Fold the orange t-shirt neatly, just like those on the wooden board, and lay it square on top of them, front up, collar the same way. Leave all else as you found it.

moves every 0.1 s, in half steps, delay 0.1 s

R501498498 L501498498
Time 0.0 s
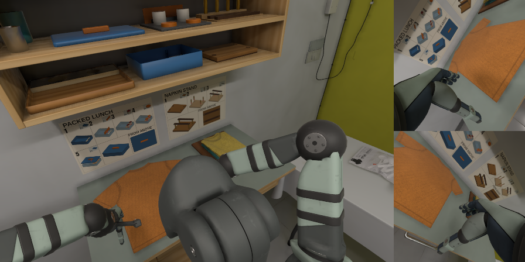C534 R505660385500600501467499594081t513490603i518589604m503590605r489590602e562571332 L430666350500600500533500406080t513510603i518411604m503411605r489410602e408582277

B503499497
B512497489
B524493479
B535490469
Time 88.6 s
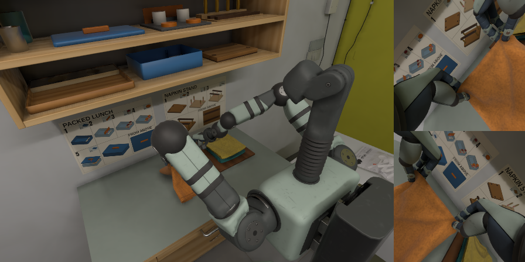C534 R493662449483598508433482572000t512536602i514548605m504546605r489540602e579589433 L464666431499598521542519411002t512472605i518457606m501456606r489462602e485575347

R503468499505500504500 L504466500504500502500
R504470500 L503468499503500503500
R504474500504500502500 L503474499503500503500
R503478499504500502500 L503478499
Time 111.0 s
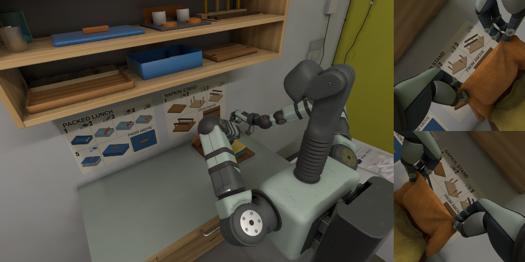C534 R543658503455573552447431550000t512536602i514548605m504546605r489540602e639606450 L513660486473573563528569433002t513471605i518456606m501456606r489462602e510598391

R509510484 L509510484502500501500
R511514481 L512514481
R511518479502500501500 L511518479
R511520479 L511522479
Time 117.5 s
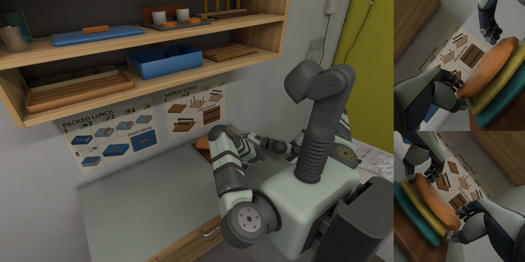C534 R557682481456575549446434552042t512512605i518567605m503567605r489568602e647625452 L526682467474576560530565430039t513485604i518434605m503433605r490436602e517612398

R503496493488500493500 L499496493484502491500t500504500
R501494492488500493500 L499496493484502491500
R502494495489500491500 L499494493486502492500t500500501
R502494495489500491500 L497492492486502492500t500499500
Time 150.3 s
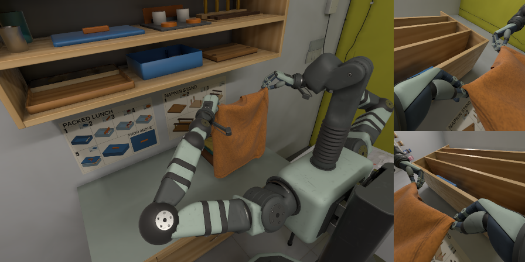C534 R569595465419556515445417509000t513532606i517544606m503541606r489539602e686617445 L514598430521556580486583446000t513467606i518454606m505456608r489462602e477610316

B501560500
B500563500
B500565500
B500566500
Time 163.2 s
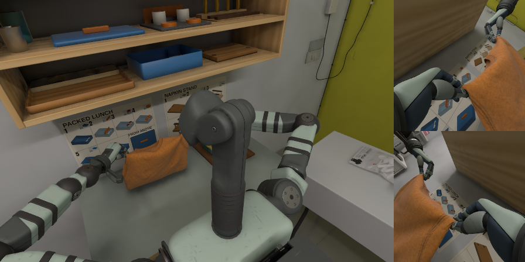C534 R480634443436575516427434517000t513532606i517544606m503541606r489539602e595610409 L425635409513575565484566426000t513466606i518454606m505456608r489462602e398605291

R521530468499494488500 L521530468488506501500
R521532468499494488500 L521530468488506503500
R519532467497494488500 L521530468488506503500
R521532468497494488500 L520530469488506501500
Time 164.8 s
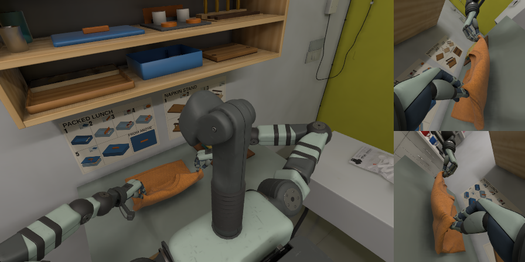C534 R497666416465594503407465504000t513532606i517544606m503541606r489539602e604617404 L441667383514594532464535413000t513466606i518454607m505456608r489462602e398607285

R516540472499494488500 L518538475489506504500e496508509
R514538473499494488500 L516538474489506504500
R513538475500494489500 L515538476491506505500
R515540476500492489500 L515540476491506505500
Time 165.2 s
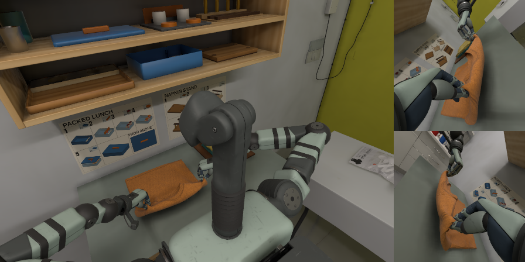C534 R500676410473596500404473500000t513532606i517544606m503541606r489539602e604618404 L445676378512596524459527413000t513466606i518454607m505456608r489462602e398608287

R515542476500494491500 L514540478491506505500
R515542476500494491500 L514542478491506505500
R514540478501494492500 L516540479492506503500
R512538477501496492500 L514538478492506503500
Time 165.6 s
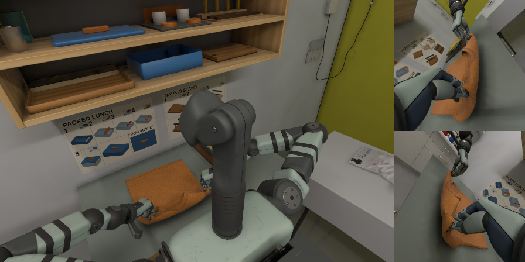C534 R503685405480598499402480495000t513532606i517544606m503541606r489539602e603618406 L448685373509598517454519413000t513466606i518454607m505456608r489462602e397609291

R512536477501496492500 L511536479494506504500
R513530480501496494500 L512528481497502503500
R512522481 L512522481497500501500
R509516484 L509516484497500501500
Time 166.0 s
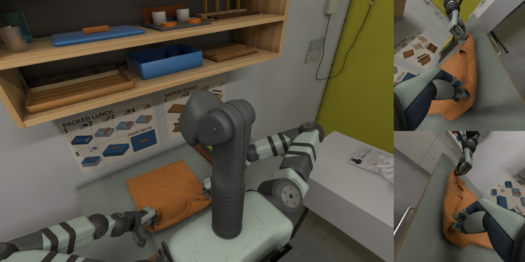C534 R506693401485599499401485492000t513532606i517544606m503541606r489539602e601619407 L450693369508599513451515414000t513466606i518454607m505456608r489462602e396611294

R507510490501500498500 L507510488
R505504493
R502500496
L499500497
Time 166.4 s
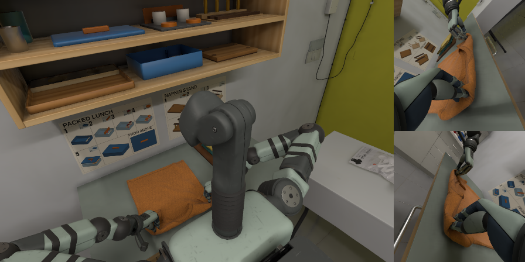C534 R507695399486599499401486492000t513532606i517544606m503541606r489539602e601620407 L452695367507599512451514414000t513466606i518454607m505456608r489462602e396613295

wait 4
R501500498
hold
hold
Rt503529487i498482492 Lt503470487i498519492m500513493r500499500
Rt502516493i500493497m500501498r499508501 Lt501483493i499509496m499504495r499492501
Rt500496498i500509500m500512499r499517501 Lt500505498i500493499m499488499r499483501
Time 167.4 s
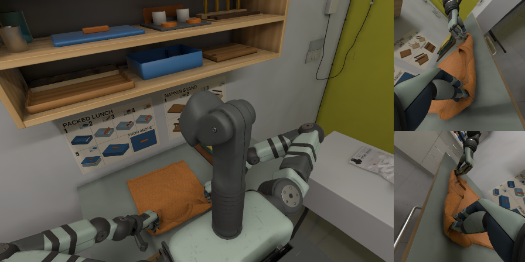C534 R507695399486599499401486492000t513532606i518544606m503541606r489539602e601620408 L451695367507599512451514414000t512466606i517453607m502457608r489461602e396613295

Rt499485499i499517500m500517500r500519500 Lt500517499i500487499m501481499r499478500
Rt499481499i499520499m501520500r500517499 Lt500520498i499483498m502485498r500483500
Ri499514498m500513500r501511499 Lt500517499m501489498r501490499
Rt500493500i500505499 Lt500507500i500494500m501496499
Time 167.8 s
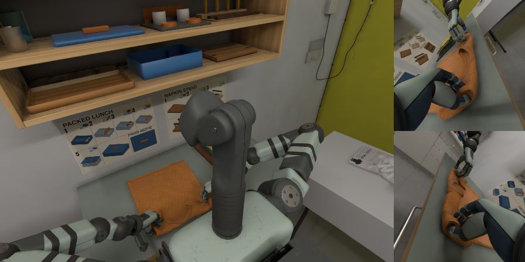C534 R507695399486599499401486492028t512519604i518561606m503559605r489559602e601620408 L451695367507599512451514414027t513480604i517440605m503440606r488440603e396613295

Rt500499500m500501500 Li501500500
R501498498
Li500501500
R501498498i500499500
L501498498
hold
R501498498
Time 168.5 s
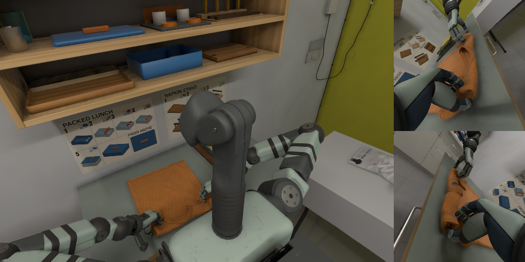C534 R507695399486599499401486492034t512516604i518562605m503562605r489563602e601620408 L451695367507599512451514414034t513484605i518437605m504437605r489438602e396613295

R501496498 L501496498
R503492499 L501490498
R504484502e507506494 L498484499
R503476503 L496476500
R502472505500502500500 L496472500
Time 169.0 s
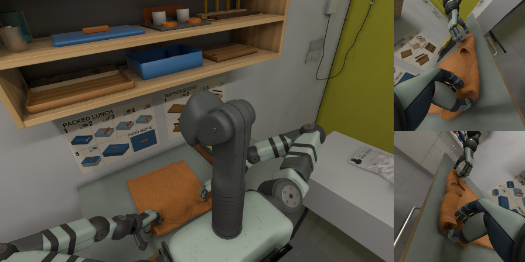C534 R507693400486599499401486492034t512516604i518562605m503562605r489563602e602621407 L451693367507599512451514414034t513484605i518437605m504437605r489438602e396611294

R498470505 L495472502500498500500
R495472507500504500500 L493472506500496500500
R492474509499510497500 L493472510497492501500
R489474510499514497500 L494474513497488501500
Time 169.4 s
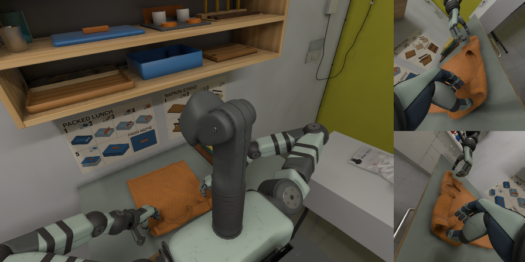C534 R507687401486599499401486494034t512516604i518562605m503562605r489563602e603619405 L450687368507599512453514413034t513484605i518437605m504437605r489438602e397608291

R486476511499514497500 L494476515497486501500
R483476510499514497500 L493476516499486502500
R478478510501514498500 L490478518499486502500
R475480513501514498500 L491480520497486501500
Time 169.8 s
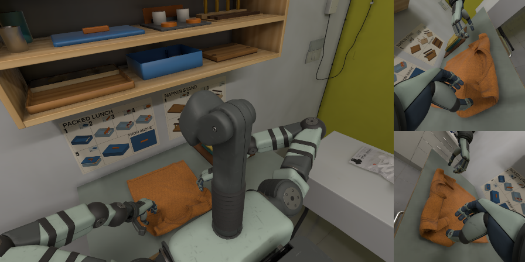C534 R504682404488599500401488505034t512516604i518562605m503562605r489563602e599613407 L448681371505599511462512408034t513484605i518437605m504437605r489438602e400602293

R470480513499514497500 L491482525497486501500e512480523
R468484514499512497500 L491484526497486503500e511484525
R468486514501512498500 L491486525497488501500e513482525
R471490511501512498500 L492488523499490502500e512484523
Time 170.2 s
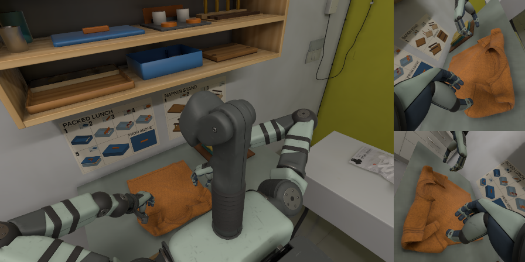C534 R497678408490600501402490515034t512516604i518562605m503562605r489563602e591605409 L446678377503600509472509405034t513484605i518437605m504437605r489438602e403598298

R477492507501508498500 L495492517499492502500e509490519
R485496504500504500500 L497496512500494500500e504494515
R495498502500502500500
hold
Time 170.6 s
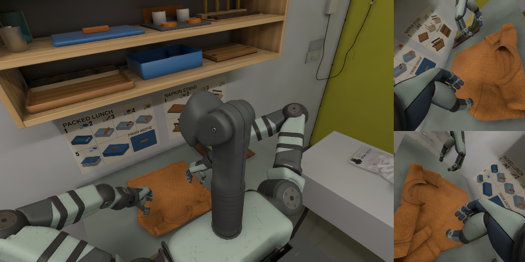C534 R492676410491600501403491522034t512516604i518562605m503562605r489563602e583600410 L444676381502600508478508403034t513484605i518437605m504437605r489438602e405595302

hold
R499498508501502503500r500499500 L495500507502498501500t500498500
R495498522501506503500t500504500i500497500m500496500r500496500 L488500519504494502500t500495500i500504500m500504500r500504500
R491500535502508505500t500507500i500493500m500492500r500492500 L477500532504492500500t500494500i500507500m500508500r500505500
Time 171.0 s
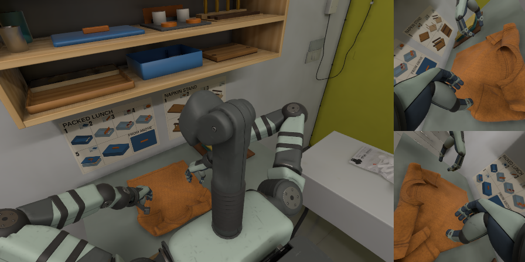C534 R491676411491600502403491522034t512516604i518562605m503562605r489563602e583600411 L444676382502600509479509403034t513484605i518437605m504437605r489438602e405595302

R489502545504510506500t500510500i500490500m500495500r500495500 L471500542507490499500t500494500i500510500
R484504556505514509500t500504500i500496500m500495500r500495500 L467504551511486500500t500495500i500505500r500505500
R482504562504514511500t500503500i500496500m500496500r500496500 L463506556511484500500t500495500i500504500m500504500r500505500
R483506564504516511500t500499500i500499500m500499500 L462506557511484500500t500496499m500501500
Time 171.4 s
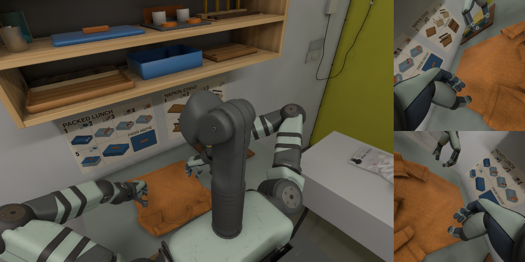C534 R488677421486599505406486530019t513524604i518554605m503556605r489556602e582602412 L438677392501599514487514402019t513477605i518446605m504445605r489443602e405596307

R482508562506516511500t501506498i500496499m500499499 L464506556513486501500t501488496i500507498m500504499r500503500
R481510559507516510500t500500501i500499500m500499500 L465508555513484501500t500498500i500501500m500501500
R480512557507516510500t500500501m500499500 L464512552511484500500t500492498i500504499m500503499
R478512556506516511500t501507498i500496499m500497499 L465512550511484500500t499505502i500498501m500500501e500530535
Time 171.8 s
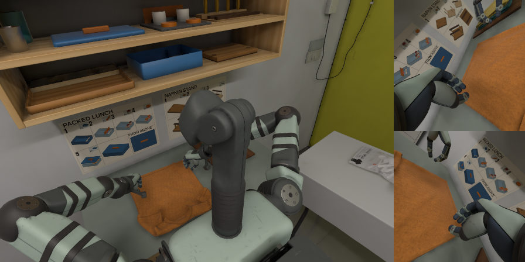C534 R484679436480597510411478540013t513527604i518552605m503554605r489553602e579606415 L429678405499597522499522403007t514469603i518450604m504448605r489447602e405600314

R479514554504516511500t500501500i500500501m500499500 L467514551513484501500
R478516549504516511500i500501500 L468514549513484501500
R476516546506516511500 L468516547513484501500
R474518545506516511500i500501500e469530517 L469518545513484501500i500499500
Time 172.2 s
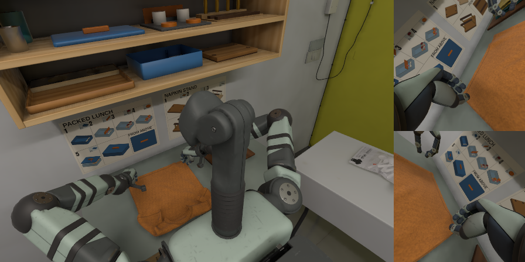C534 R479682449474595517419469550011t513528604i518551605m503552605r489553602e573610418 L422682417495595530510530405012t513473605i518449605m504448606r489447602e405606322

R474520543505514509500 L470520544511486500500
R475528542 L473526543506492501500
R474532539501502503500 L473532541
R477536533 L476536535502498501500
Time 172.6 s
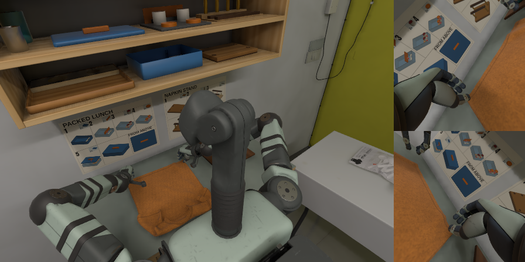C534 R473687459471593522426463556013t513526605i518552605m503552605r489553602e566616421 L415687428492593536520537409013t512474605i518448605m504448606r489447602e407612330

R482534525 L482534527
R488526517 L488526519
R493516510 L492518509
R496506505 L497508503
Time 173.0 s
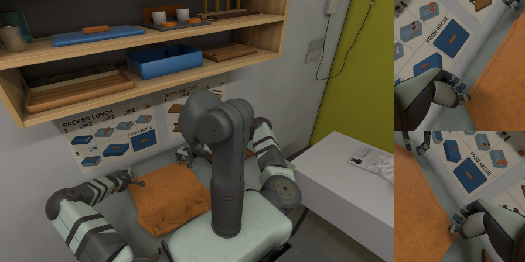C534 R469695466470593522426463556013t513526605i518552605m503552605r489553602e559621423 L410694435492593536520537410013t512474605i518448605m504448606r489447602e409619336

hold
R501498498
hold
L501500498
R501500498
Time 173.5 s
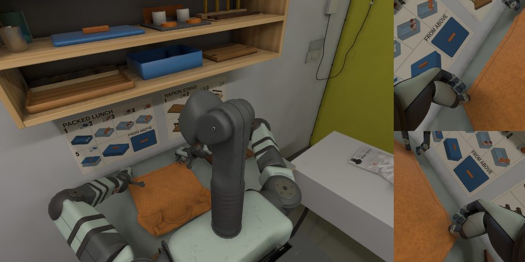C534 R468696467470593522426462556013t513526605i518552605m503552605r489553602e558622423 L410696436492593537520538410013t512474605i518448605m504448606r489447602e409621337

R501502498 L501502498
R501502498 L501502498
R501504498 L501502498
R502504496 L499502497
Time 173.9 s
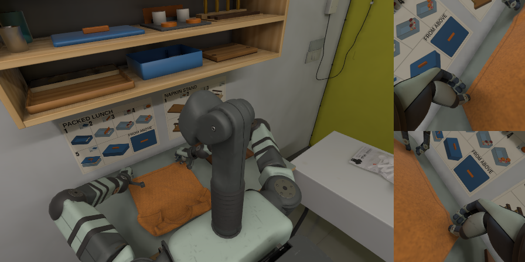C534 R468697467470593522426462556013t513526605i518552605m503552605r489553602e558622423 L410696436492593537520538410013t512474605i518448605m504448606r489447602e409621337

R502502496 L499504497
R501502498
R500504500 L501502498
R497504501 L500502500
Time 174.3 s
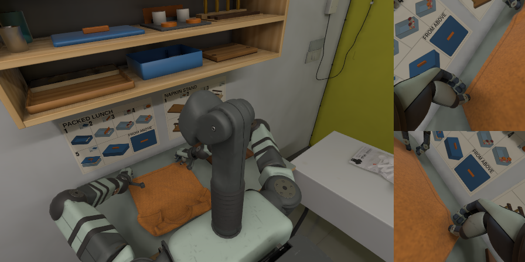C534 R468698467470593523426462556013t513526605i518552605m503552605r489553602e557623423 L409697436492593537520538410013t513474605i518448605m504448606r489447602e409622337

R496502505 L497502501
R493504512 L493504506
R489504515 L490504509
R488504519 L486504511
